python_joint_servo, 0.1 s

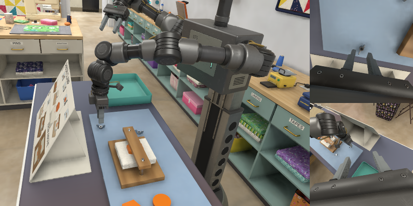R joints 126 59 -83 127 -72 9 -46, 501 -254 380, 58 40 -71, 57 -82 0, 61. L joints 99 -18 -128 41 -67 35 142, 629 -13 65, 1 0 -100, 20 98 0, 31. Torso joints 772. Base. Camera 929 819 628, -50 -73 -47, -85 52 10
right.servo_j([2.197, 1.027, -1.456, 2.224, -1.251, 0.159, -0.801])
right.gripper.move(0.061)
left.servo_j([1.721, -0.307, -2.231, 0.716, -1.176, 0.610, 2.471])
left.gripper.move(0.031)
torso.move(0.772)
base.move(0.000, 0.000, 0.000)

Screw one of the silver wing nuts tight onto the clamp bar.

left.servo_j([1.690, -0.306, -2.234, 0.707, -1.162, 0.587, 2.471])
